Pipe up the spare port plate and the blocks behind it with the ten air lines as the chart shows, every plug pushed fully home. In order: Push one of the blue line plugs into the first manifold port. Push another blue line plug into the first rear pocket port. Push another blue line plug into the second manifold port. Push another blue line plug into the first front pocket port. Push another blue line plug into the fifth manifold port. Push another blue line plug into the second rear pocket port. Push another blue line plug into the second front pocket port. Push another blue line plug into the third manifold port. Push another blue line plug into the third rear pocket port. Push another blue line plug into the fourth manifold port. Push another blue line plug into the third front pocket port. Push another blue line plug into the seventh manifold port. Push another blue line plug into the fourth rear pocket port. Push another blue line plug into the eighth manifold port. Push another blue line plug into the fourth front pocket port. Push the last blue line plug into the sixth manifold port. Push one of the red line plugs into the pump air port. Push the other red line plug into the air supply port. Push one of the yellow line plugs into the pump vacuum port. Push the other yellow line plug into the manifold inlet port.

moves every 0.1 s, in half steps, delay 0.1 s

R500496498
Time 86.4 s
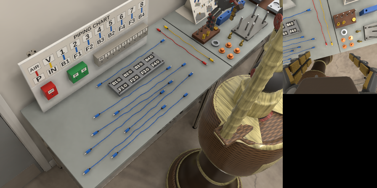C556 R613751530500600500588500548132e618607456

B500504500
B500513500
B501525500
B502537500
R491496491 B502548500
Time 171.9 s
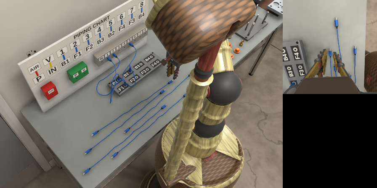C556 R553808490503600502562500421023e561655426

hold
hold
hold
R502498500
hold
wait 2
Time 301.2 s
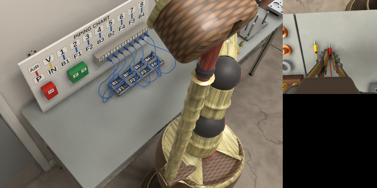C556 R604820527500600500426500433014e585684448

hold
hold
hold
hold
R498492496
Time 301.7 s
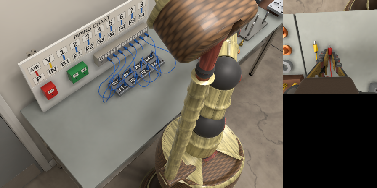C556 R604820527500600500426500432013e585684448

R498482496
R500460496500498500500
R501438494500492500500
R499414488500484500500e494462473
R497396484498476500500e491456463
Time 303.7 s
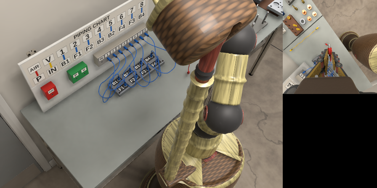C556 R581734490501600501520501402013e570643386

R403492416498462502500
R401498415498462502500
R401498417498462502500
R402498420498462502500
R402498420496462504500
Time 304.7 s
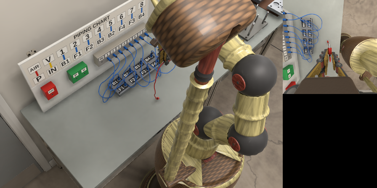C556 R527735449502600501578499437013e579644361

R396518429498462504500
R396518427496462504500
R396518427496462504500
R396518427498462504500
R396518427498462504500
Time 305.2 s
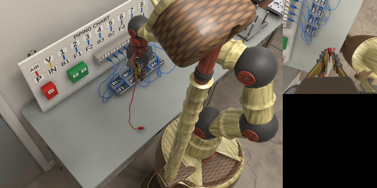C556 R502740432502600500593498464013e579643369

R398518427498462504500
R398518427498462504500
R396518429498462504500
R395518435498462502500
R396524453498462502500
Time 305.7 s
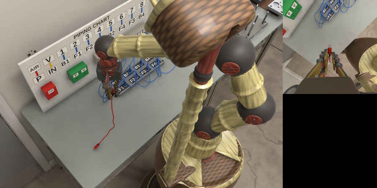C556 R471746412501600501600499502013e561643379

R398530475498462504500
R397536505498462504500
R397540529500464504500
R398546546500464502500
R399548552500462502500
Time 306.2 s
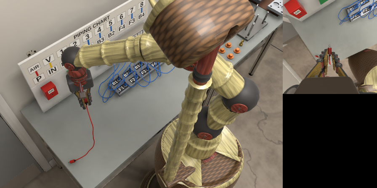C556 R443755412502600500594499535013e533649387

R399548554502462504500
R401548552502464504500
R412548549502468504500
R424550544502474504500
R443552535502482504500
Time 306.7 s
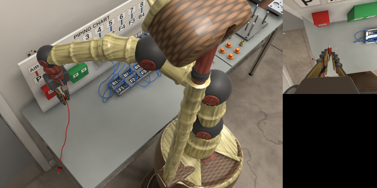C556 R417769426502600500578499563013e508663396

R462552527502490502500
R476548520
R487544517500498502500
R493532511
R497518508
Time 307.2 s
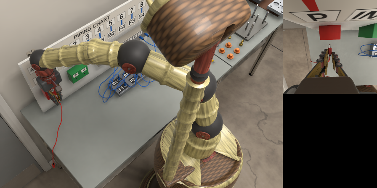C556 R409781433501600500573499568013e500671400

R500506502
hold
hold
hold
hold
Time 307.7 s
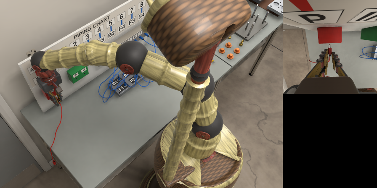C556 R408784433500600500573500568013e499672401

hold
R506496501
hold
R506496501
hold
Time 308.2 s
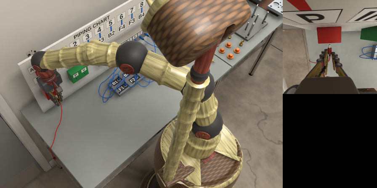C556 R408784434500600500573500568013e499672401

hold
hold
hold
R500494502
R497494508500498500500
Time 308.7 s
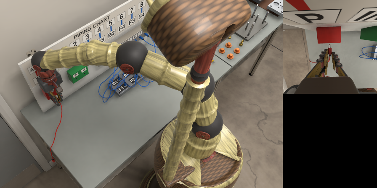C556 R408784434500600500573500568013e499672401

R493496511
R491496513500498502500
R489494513502498502500
R491492513
R489492513
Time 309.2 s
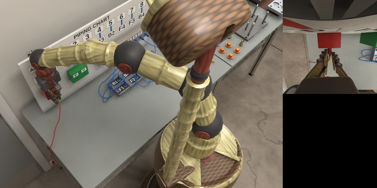C556 R406784437500600500572500569013e497674402

R487492515
R489492515504500504500
R489492515
R491490511
hold
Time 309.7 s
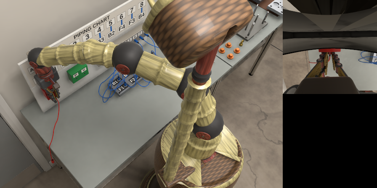C556 R404784438501600500572500569013e495676404

R498492504502500504500
R502494500502500502500
R504494498
hold
hold
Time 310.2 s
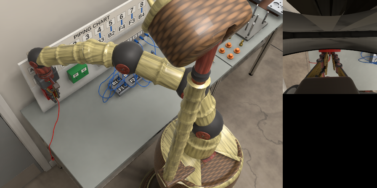C556 R404784438501600500572500569013e496675403

hold
hold
hold
hold
hold
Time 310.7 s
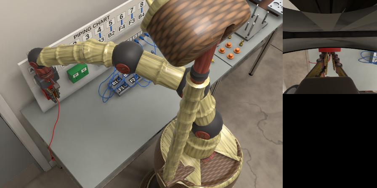C556 R404784438500600500572500569013e496675403

hold
hold
hold
hold
hold
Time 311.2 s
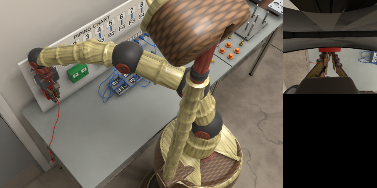C556 R404784438500600500572500569013e496675403

hold
hold
hold
hold
R506494497
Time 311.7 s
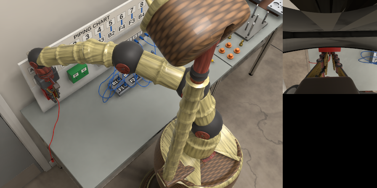C556 R404784438500600500572500569013e496675403

R508494495
R513494489
R517494483
R524492480
R526488476
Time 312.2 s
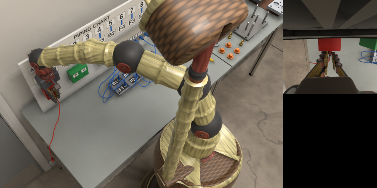C556 R406784437500600501572500569013e498673402

R524476474
R527466468
R531452462
R535438461
R533432463
